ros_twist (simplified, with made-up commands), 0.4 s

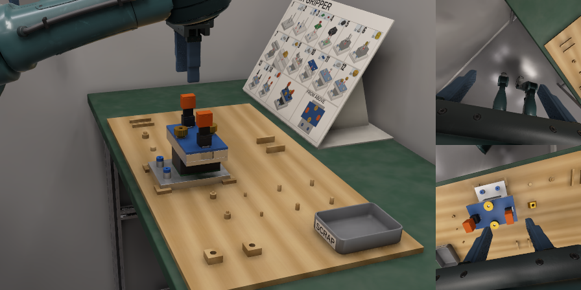R 480 -266 198, 0 0 -100, 57 82 0, 60. L 489 169 255, 0 0 -100, 0 -100 0, 110. Base. Camera -305 -877 484, 75 52 -40, 57 -82 1

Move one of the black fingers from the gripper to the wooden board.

right_twist: {linear: {x: 0.006, y: 0.001, z: -0.115}, angular: {x: 0.00, y: -0.01, z: -0.04}}
right_gripper: {position: 0.034}
left_twist: {linear: {x: 0.000, y: 0.000, z: 0.000}, angular: {x: 0.00, y: 0.00, z: 0.00}}
left_gripper: {position: 0.110}
cmd_vel: {linear: {x: 0.000, y: 0.000}, angular: {z: 0.000}}
